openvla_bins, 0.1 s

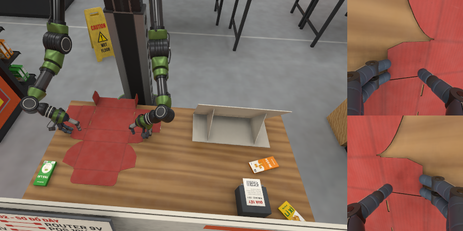R -541 76 1092, 31 60 73, -95 15 28, 42, tips 0 -29 146, 12 30 147, -12 30 147. L -187 99 1085, -36 56 75, -93 -27 -24, 42, tips 0 29 145, 12 -30 147, -12 -30 147. Base. Camera 955, 2 -61 -80

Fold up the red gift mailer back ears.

130 125 124 128 128 128 82 128 128 128 128 128 128 128 128 128 126 124 124 128 128 128 80 128 128 128 128 129 128 128 128 128 128 128 128
